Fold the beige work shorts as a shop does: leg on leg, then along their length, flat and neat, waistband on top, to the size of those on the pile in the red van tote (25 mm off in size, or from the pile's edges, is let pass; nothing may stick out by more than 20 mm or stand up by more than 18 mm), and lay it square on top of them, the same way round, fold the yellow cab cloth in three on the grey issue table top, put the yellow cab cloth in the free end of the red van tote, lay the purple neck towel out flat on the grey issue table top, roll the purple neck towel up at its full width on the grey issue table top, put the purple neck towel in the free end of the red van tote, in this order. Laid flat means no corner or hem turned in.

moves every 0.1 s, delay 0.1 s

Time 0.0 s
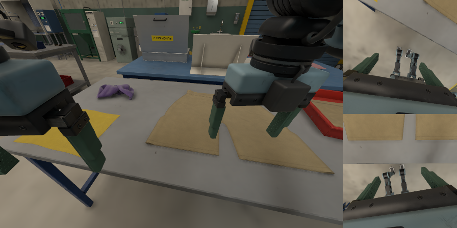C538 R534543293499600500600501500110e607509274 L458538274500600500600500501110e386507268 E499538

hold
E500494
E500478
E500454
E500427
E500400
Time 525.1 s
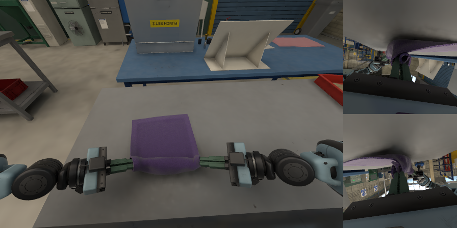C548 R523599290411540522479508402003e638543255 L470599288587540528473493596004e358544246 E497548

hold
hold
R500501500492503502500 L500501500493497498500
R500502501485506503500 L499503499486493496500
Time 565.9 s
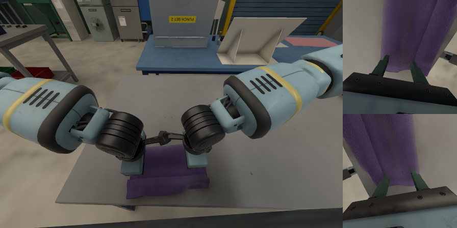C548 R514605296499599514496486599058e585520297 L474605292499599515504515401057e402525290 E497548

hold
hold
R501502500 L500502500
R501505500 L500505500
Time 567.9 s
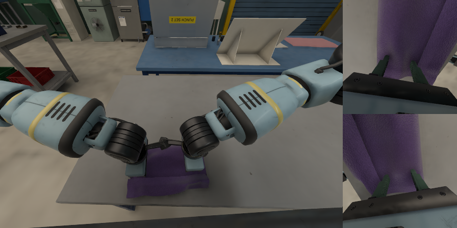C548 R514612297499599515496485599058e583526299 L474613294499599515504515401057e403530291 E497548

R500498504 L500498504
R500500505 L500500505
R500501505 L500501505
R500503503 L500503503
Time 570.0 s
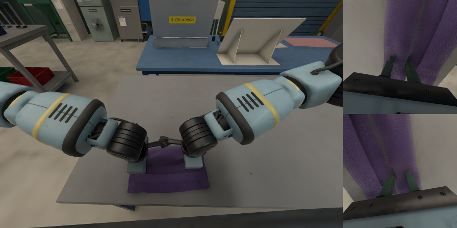C548 R513614300499598519497481598033e583527300 L474614297500598519504519402032e403531292 E497548

R500502500501500500493 L499502500500500500493
hold
R500502500500500500493 L499503501500500501493
hold
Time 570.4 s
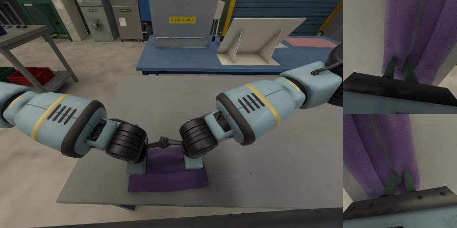C548 R513614300499598520496480598022e583527300 L474614297500598520504520402023e403531292 E497548

R501502501499500500493 L499503500500500500493
hold
R500502500500500499495
hold
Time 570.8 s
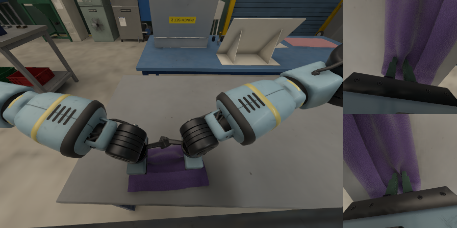C548 R513614300499598520496480598013e583527300 L474614297500598521504521402018e403531292 E497548

R501502500500500500497 L499503501499500501493
R501501501 L499503501499500501504
L500504500500500500504
L499504500500500500500
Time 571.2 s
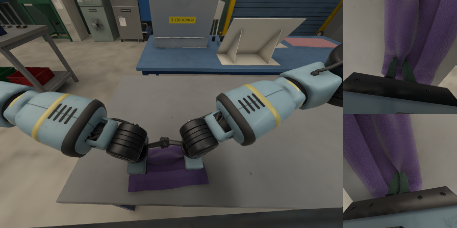C548 R514614300499598520496480598005e583527300 L474614297499598520504520402017e404531292 E497548

R500501500499501500497
R500501500499501500504
R500501500500500500500
hold
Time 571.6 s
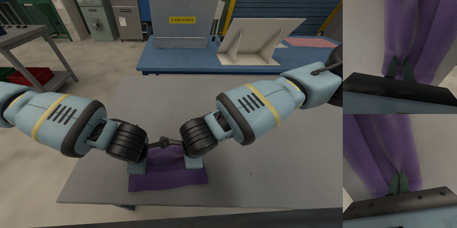C548 R513614300499598519497481598005e583527300 L474614297499598520504520402017e404531292 E497548

hold
R500500501502500500538
R500498501504500500500e497495500
R500495502506500500500e497493500
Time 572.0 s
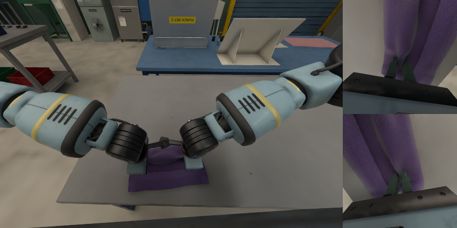C548 R513614300499598521497479598019e583527300 L474614297499598520504520402017e404531292 E497548

R500493502507500500500e495491499
R500492503506500500500e496492499 Le502500501
R500491504505500500500e501494499
R499490506504500501500
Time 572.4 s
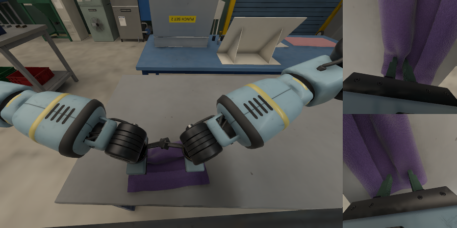C548 R514610300499596530497470595043e581522299 L474613297499598521504521402017e404530292 E497548

R500495504502500500500
R500496504
R500498502501500500500
hold
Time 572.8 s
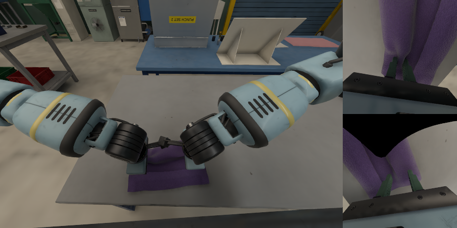C548 R514608302499594533496466594043e582521299 L474613297499598521504521402017e404530292 E497548

hold
R499502502498500500500
R499503503497500500500
R500505504496500500500
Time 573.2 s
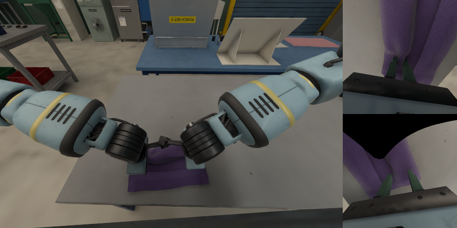C548 R513608303498594533497467594043e582521299 L474613297499598521504521402017e404530292 E497548

R500506503495500499500
R500507502494500499500
R499507500493500500500
R500507500493500500500
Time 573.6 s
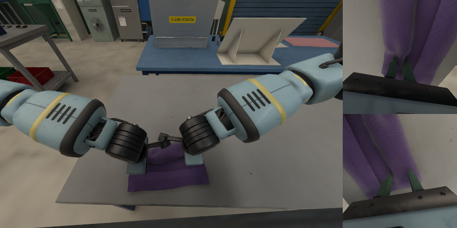C548 R513610304499596527496473596043e582523299 L474613297499598521504521402017e404530292 E497548

R500507500494500500500
R500506500495500500500
R500505500496500499500
hold
